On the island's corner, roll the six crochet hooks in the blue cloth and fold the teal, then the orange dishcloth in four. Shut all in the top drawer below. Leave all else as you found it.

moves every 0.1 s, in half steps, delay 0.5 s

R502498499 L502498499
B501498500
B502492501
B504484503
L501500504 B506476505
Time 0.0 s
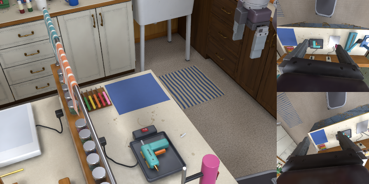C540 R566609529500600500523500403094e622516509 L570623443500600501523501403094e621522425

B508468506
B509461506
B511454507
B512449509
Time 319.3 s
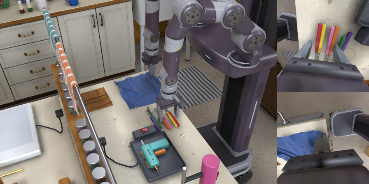C540 R505743574499600500593501537002e516617580 L519744493500600500407500462071e535619497

L500498500
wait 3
L503498500500500500496
hold
L503498500500500500495
hold
L500498500500500500496
L500500500
L501500502500500500496
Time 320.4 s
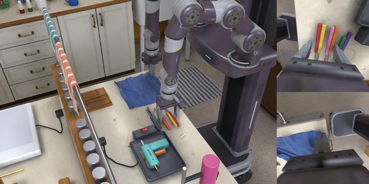C540 R505743574499600500593501537002e516617580 L519744493500600500407500462067e535619497

hold
L503498500500500500496
hold
L503498500500500500496
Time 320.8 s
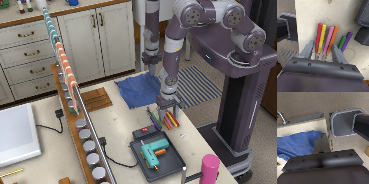C540 R505743574499600500593501537002e516617580 L519744493500600500407500462060e535619497

hold
hold
hold
L500500500501502502496
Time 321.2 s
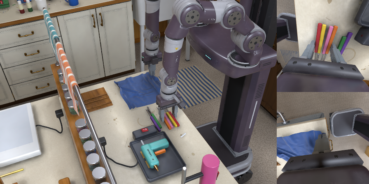C540 R505743574499600500593501537002e516617580 L519744493501600500407501462052e535619497

hold
L503498500498500501496
L503498500
hold
hold
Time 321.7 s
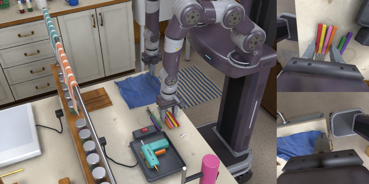C540 R505743574499600500593501537002e516617580 L519744493501600500407501462044e535619497

L500498500500500500496
hold
hold
hold
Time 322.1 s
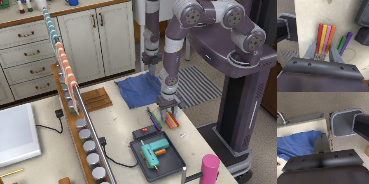C540 R505743574499600500593501537002e516617580 L519744493500600500407500463043e535619497

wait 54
L501492502
L501488502
L501486502
L503488503
L501490504
L499490506
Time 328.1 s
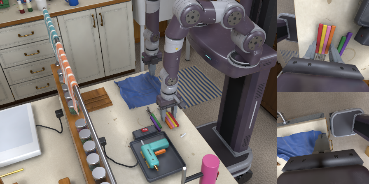C540 R505743574499600500593501537002e516617580 L519744493500600500407500463043e535619497

L497492512
L492494522
L483496534
L477496544
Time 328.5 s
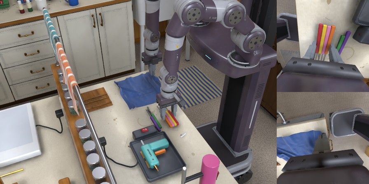C540 R505743574499600500593501537002e516617580 L519742493500600500407500463043e536617498

L473496555
L469496558
L482498538
hold
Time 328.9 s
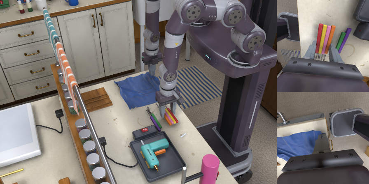C540 R505743574499600500593501537002e516617580 L517740497500600500407500463043e535616502

hold
hold
hold
hold
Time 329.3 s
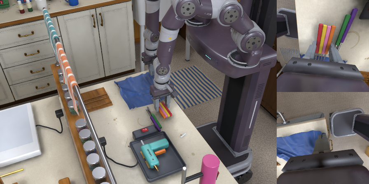C540 R505743574499600500593501537002e516617580 L511740508500600500407500463043e533617510

hold
L485498533
L470498565
L466498576
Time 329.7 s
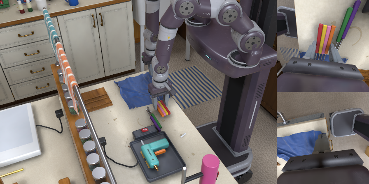C540 R505743574499600500593501537002e516617580 L511740508500600500407500463043e533617510

L468498572
L471498567
L474498560
L474496554
L476498550500498500500
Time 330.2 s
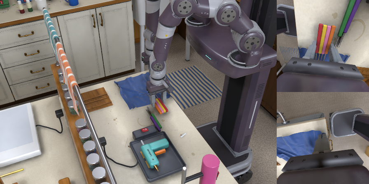C540 R505743574499600500593501537002e516617580 L507740517500600500407500463043e532619518

L481498543
L484498538
L488498530
L490500523
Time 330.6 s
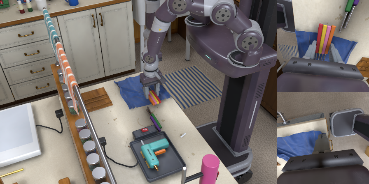C540 R505743574499600500593501537002e516617580 L501740530500600500407500463043e531620525

L491502518
L493504516
L494508512
L498510507
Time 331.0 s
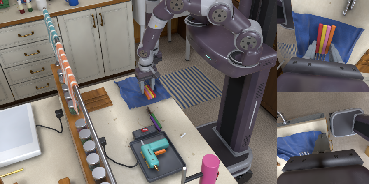C540 R505743574499600500593501537002e516617580 L496740540501600500408501462043e530623532

L500508503
L501506502
L503506500
L503504497
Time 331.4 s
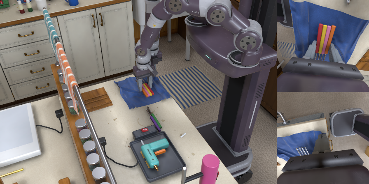C540 R505743574499600500593501537002e516617580 L494741544501600500407501462043e530626534

L502502499
hold
hold
hold
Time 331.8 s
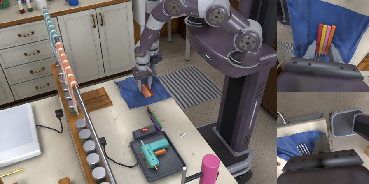C540 R505743574499600500593501537002e516617580 L493743545501600500407501462043e529628534

hold
hold
L503500497
hold
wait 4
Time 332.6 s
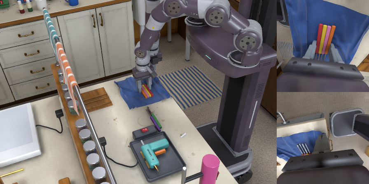C540 R505743574499600500593501537002e516617580 L493744545500600500407501462043e529628534

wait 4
L503498500498500501506
L503498500498500501510
hold
L502498499500502500507
hold
L502496499
L503490497
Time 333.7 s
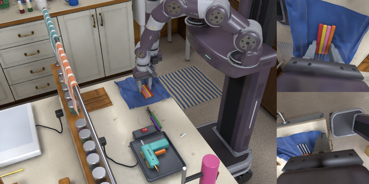C540 R505743574499600500593501537002e516617580 L494744545500600500408500462043e529628535

L503484497
L502476496
L501472494
L502474493
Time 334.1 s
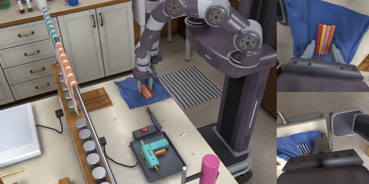C540 R505743574499600500593501537002e516617580 L494744545500600500407500463050e529628535

L504480489500500500497
L504488479
L508496465
L513498443
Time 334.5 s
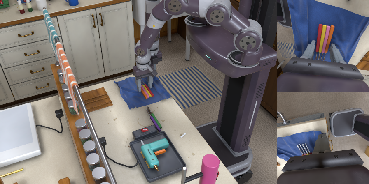C540 R505743574499600500593501537002e516617580 L494740544500600500407500463050e530624534

L516498423500500500496
L520500407
L521500396498500501497
L523498392
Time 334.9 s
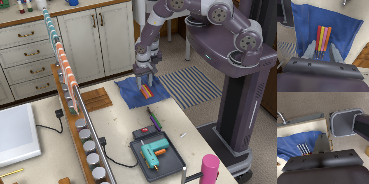C540 R505743574499600500593501537002e516617580 L494737541500600500407500463047e531621531

L523498394
L522500403500500500500
L520500413500500500496
L515500432
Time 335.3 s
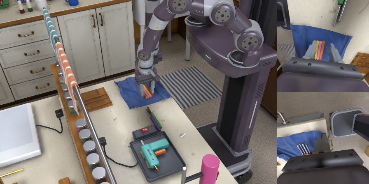C540 R505743574499600500593501537002e516617580 L497737524500600500407500463040e531619518

L511500453
L509502473
L506504485
L504508492
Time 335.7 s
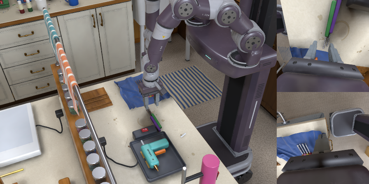C540 R505743574499600500593501537002e516617580 L501737502499600501407500463036e533618504

L503512495
L503516495
L503518495
L503518497
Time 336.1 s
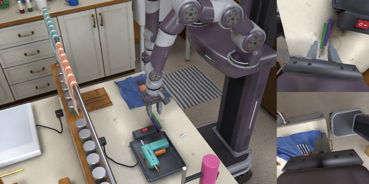C540 R505743574499600500593501537002e516617580 L503738493499600500407500463036e534618499

L503518497
hold
hold
L500498500
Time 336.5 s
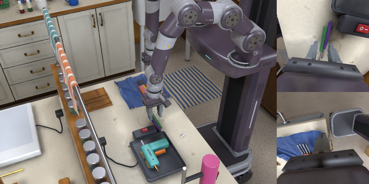C540 R505743574499600500593501537002e516617580 L504741491500600500407500463036e533621498

hold
L501498502500500500496
L501498502
L501498502500500500496
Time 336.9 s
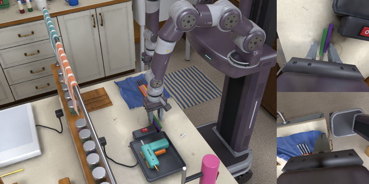C540 R505743574499600500593501537002e516617580 L504744490500600500407500463036e532623497

hold
L500500500500498500496
hold
L501498502500500500496
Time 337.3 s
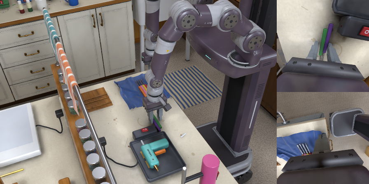C540 R505743574499600500593501537002e516617580 L504744491500600500407500463032e532623497

hold
hold
hold
L500498500500500500496
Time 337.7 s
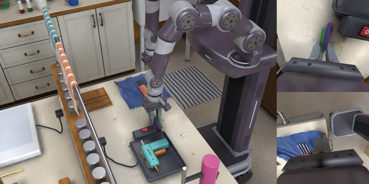C540 R505743574499600500593501537002e516617580 L504744491500600500408500462024e532624497

hold
hold
L503498500
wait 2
L501488502
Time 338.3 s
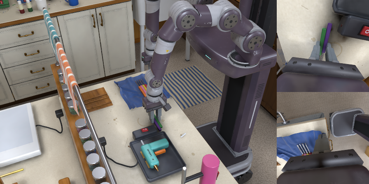C540 R505743574499600500593501537002e516617580 L504744491500600500407500462022e532624497

L501476502
L501472504
L501476507
L501482507
L500486510
L498490522
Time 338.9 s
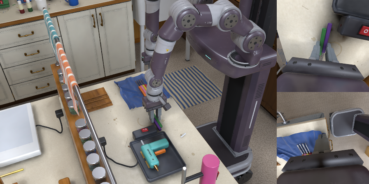C540 R505743574499600500593501537002e516617580 L504742491500600500407500462022e532622498

L495494535
L493496552
L491496569
L488496584
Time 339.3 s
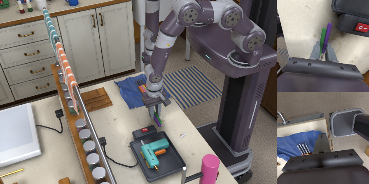C540 R505743574499600500593501537002e516617580 L504738492500600500407500462022e534619499

L484496592
L484498598
L485498597
L486498591
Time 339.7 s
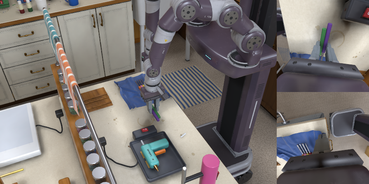C540 R505743574499600500593501537002e516617580 L502737503500600500407500462022e533618507

L487498582
L488498568
L491498553
L494502538500500500500
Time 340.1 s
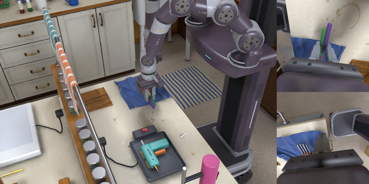C540 R505743574499600500593501537002e516617580 L498737524500600499407500462022e532619521

L496504527
L497508515
L499512511
hold
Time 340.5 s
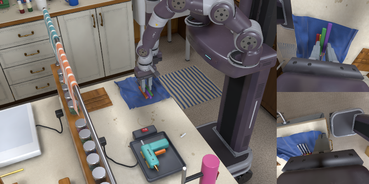C540 R505743574499600500593501537002e516617580 L496737538500600500407500462022e532621528

hold
L502498499
hold
hold
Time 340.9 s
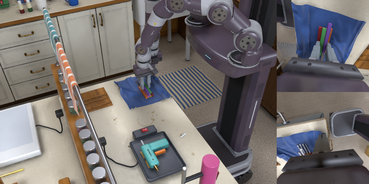C540 R505743574499600500593501537002e516617580 L494739543500600500407500462022e531624533

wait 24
L502502499
L503506497
L503506497
L502504499501502502505
hold
hold
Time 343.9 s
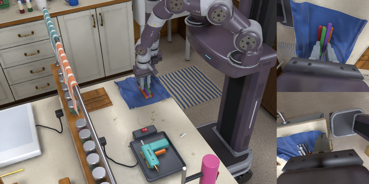C540 R505743574499600500593501537002e516617580 L494739543500600500407500462022e531624533

hold
hold
hold
hold
